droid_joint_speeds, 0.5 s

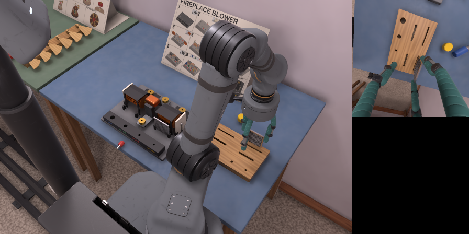R joints -22 31 12 128 -12 47 9, 471 18 106, 0 0 -100, 50 87 0, 79. Torso joints 685. Base. Camera -145 -198 940, 49 43 -76, 63 -78 -3

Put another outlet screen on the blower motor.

[-0.41, -0.17, -0.33, -0.15, -0.17, 0.57, 0.41, 0.47, 0.000, 0.000, 0.000, 0.000]
